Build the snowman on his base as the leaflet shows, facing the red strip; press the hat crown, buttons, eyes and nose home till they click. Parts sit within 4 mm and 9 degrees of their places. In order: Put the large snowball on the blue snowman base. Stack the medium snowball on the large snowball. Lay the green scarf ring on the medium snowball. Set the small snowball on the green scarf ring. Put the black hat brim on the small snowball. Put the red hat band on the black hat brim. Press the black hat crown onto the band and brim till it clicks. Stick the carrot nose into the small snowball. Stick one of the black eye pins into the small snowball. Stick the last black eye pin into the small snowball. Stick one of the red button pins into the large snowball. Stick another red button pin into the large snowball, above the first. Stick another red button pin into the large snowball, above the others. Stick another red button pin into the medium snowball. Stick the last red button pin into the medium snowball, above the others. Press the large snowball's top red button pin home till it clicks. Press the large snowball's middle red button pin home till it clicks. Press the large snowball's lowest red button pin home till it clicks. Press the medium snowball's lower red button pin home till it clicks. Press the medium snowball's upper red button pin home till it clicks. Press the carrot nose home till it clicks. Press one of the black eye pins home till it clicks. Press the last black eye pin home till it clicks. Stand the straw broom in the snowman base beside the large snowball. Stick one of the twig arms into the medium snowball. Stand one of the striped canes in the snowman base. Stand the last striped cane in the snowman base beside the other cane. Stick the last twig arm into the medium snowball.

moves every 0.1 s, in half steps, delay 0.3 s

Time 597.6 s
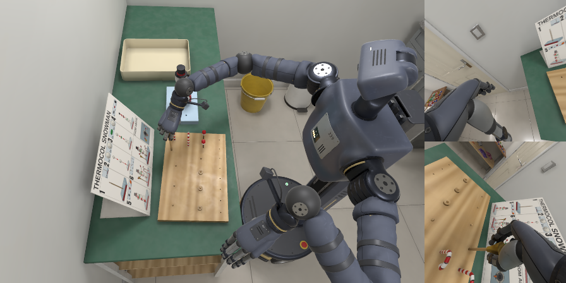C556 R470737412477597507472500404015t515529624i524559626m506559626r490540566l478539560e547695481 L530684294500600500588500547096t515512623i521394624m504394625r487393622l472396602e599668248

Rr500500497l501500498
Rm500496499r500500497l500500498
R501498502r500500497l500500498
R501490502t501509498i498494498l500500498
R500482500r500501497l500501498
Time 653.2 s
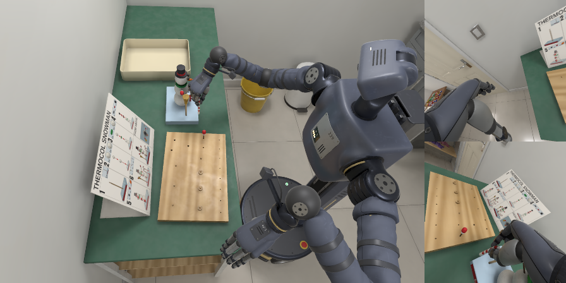C556 R501729454496600494430493429000t515539624i516556625m506545563r490543556l478542551e580726492 L530684294500600500588500547096t515512623i521394624m504394625r487393622l472396602e600668248

R512494605502496499500e518474529
R496504603504496499500e504472522
R478518597504496499500
R458534584
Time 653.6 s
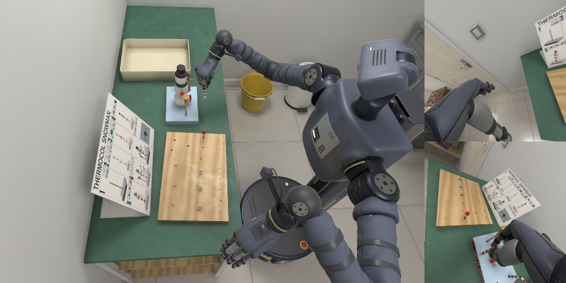C556 R507725476496600495432494427000t516539624i516556625m506545563r490543556l478542551e588722500 L530683294500600500588500547096t515512623i521394624m504394625r487393622l472396602e600668248

R442546566502498499500
R431554543
R428556524
R441546508
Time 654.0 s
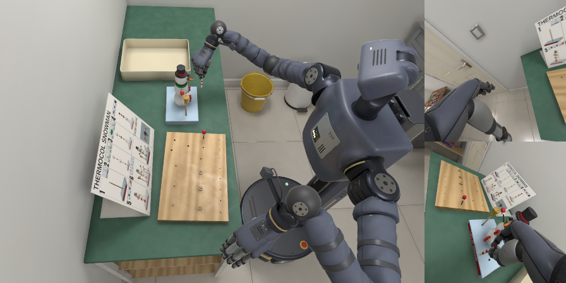C556 R501730495498600496434495425000t516539624i516556625m506545563r490543556l478542551e586716503 L530683294500600500588500547096t515512623i521394624m504394625r487393622l472396602e600667248

R459530499
R480514497
hold
R499500498
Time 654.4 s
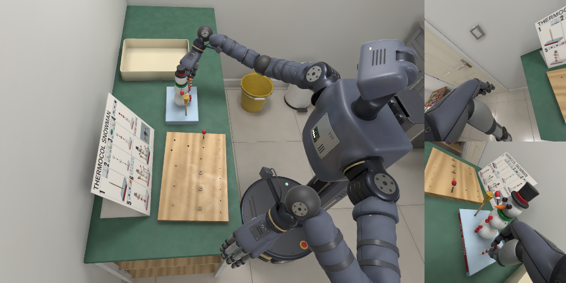C556 R488740500498600496435496424000t516539624i516556625m506545563r490543556l478542551e575713499 L530684294500600500588500547096t515512623i521394624m504394625r487393622l472396602e600667248

R499500498501500502500
hold
hold
hold
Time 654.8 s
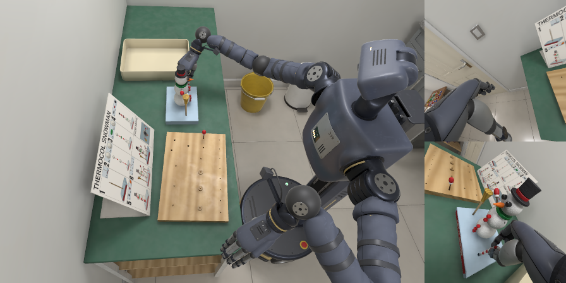C556 R487741500497600496435496425000t516539624i516556625m506545563r490543556l478542551e573713498 L530683294500600500588500547096t515512623i521394624m504394625r487393622l472396602e600667248

R502504499
R502510499501500502500
R502512499
R504510499501498502500
R502510499
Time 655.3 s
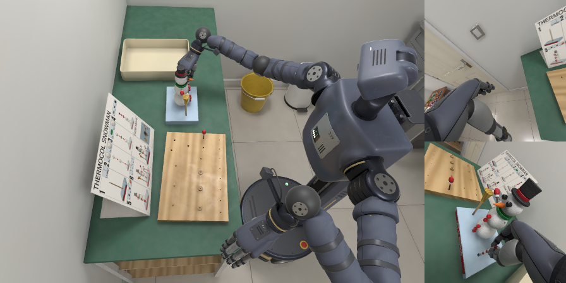C556 R487742500497600497435495425000t516539624i516556625m506545563r490543556l478542551e573713498 L530683294500600500588500547096t515512623i521394624m504394625r487393622l472396602e600667248

R497508499499500503500
R497508499
R500508500500500500500
R500506500
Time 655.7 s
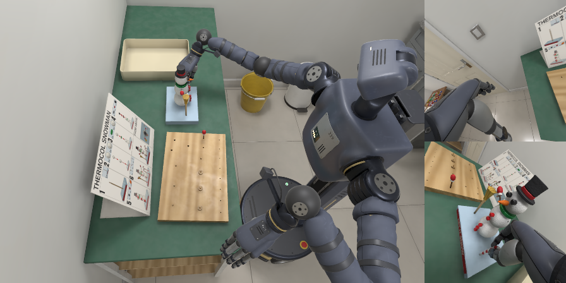C556 R487744500496600497435495424000t516539624i516556625m506545563r490543556l478542551e574714498 L530683294500600500588500547096t515512623i521394624m504394625r487393622l472396602e599667248

hold
hold
hold
hold
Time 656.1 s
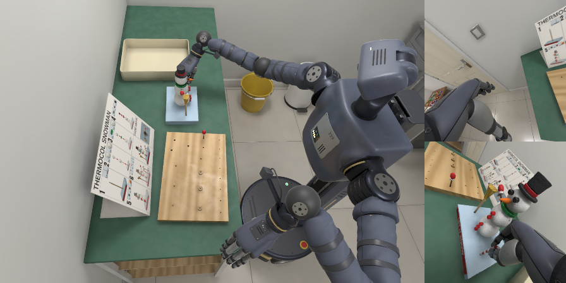C556 R487746500495600497435494424000t516539624i516556625m506545563r490543556l478542551e575715498 L530683294500600500588500547096t515512623i521394624m504394625r487393622l472396602e600667248

R501508502
R501516502
R502518499
R502514499e500510494
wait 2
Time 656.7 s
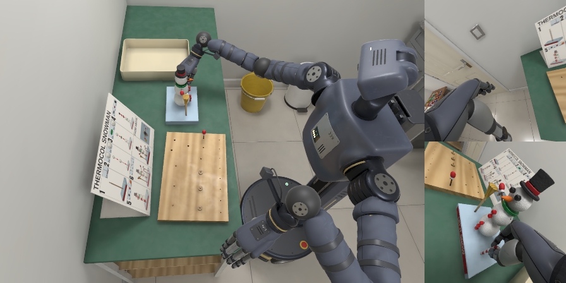C556 R487747500495600497435494424000t516539624i516556625m506545563r490543556l478542551e575715497 L530683294500600500588500547096t515512623i521394624m504394625r487393622l472396602e600667248

hold
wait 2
Rt502507498i501493498
Rt499500500i500499500
Rt500499500i500501500
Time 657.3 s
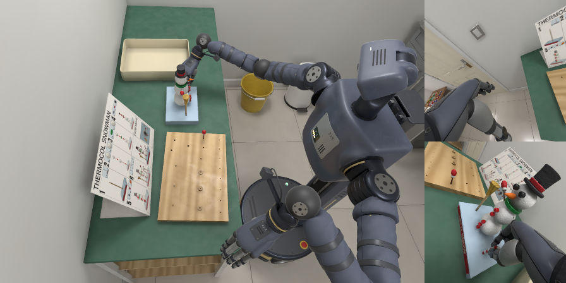C556 R487749500495600497435494424000t516539624i516556625m506545563r490543556l478542551e575716497 L530683294500600500588500547096t515512623i521394624m504394625r487393622l472396602e599668248

Rt500497500i500502500
Rt500497500i499504500
Rt500491500i499509500m500500502r500499502l500499501
Rt500491500i499507500m500501504r501496503l501497503
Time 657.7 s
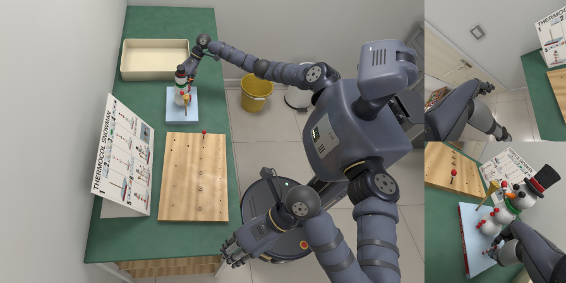C556 R487749500495600497435494424000t515537625i516558626m506545563r490543556l478542551e575716497 L530683294500600500588500547096t515512623i521394624m504394625r487393622l472396602e599668248

Rm500500505r500499505l500499504
Rm500499507r500499503l500499503
Rr500501505l500501504
Rm500500502r500499505l501499504
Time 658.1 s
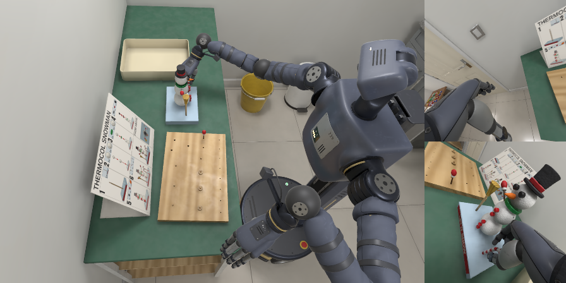C556 R487749500495600497435494424010t515530625i515565625m506545565r490541557l478540552e575716497 L530683294500600500588500547096t515512623i521394624m504394625r487393622l472396602e599668248

Rm500500502r500499505l501499504
Rm500500502r500500502
Rr500500501
Rm500500502
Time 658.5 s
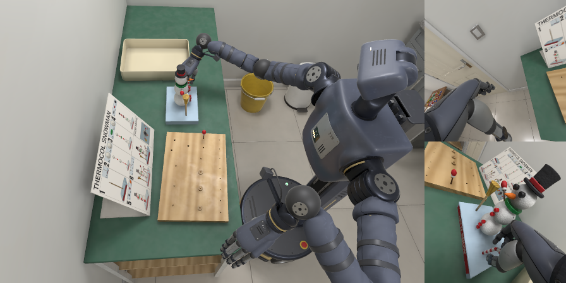C556 R487749500495600497435494424014t515527624i515567626m506544571r490541563l478540557e575716497 L530683294500600500588500547096t515512623i521394624m504394625r487393622l472396602e599668248

R500490500
R500470500
R500450500
R500438500
R500438500
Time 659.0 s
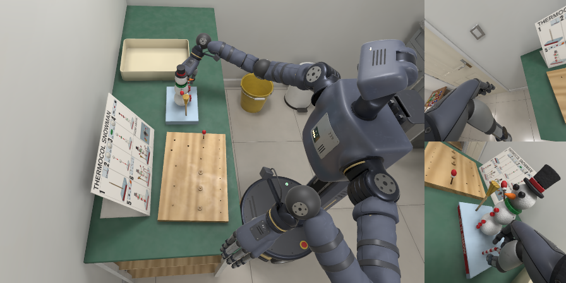C556 R487749500495600497435494424013t515527624i515566626m506544574r490540566l479539559e575716497 L530683294500600500588500547096t515512623i521394624m504394625r487393622l472396602e599668248

R500448500
R500466500
hold
hold
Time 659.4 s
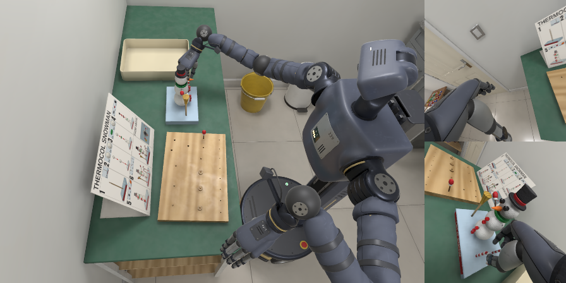C556 R487737500495600497435495424013t515527624i515566626m506544574r490540566l479539559e573712499 L530683294500600500588500547096t515512623i521394624m504394625r487393622l472396602e599668248

R500500500
hold
Rt500499500i500502500m500500501
Rt499491502i500512502m499501511
Rt499477502i502524502m498513534
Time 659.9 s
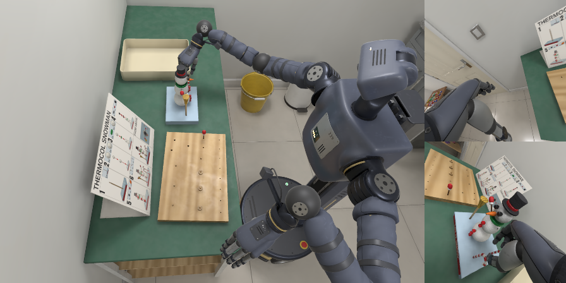C556 R487732500495600497435494424013t515527624i515566626m506544574r490540566l479539559e573710499 L530683294500600500588500547096t515512623i521394624m504394625r487393622l472396602e599668248

Rt500468499i506531499m499542546
Rt501471496i505524497m500554537
Ri506516497m502547516
Ri503510497m502526502
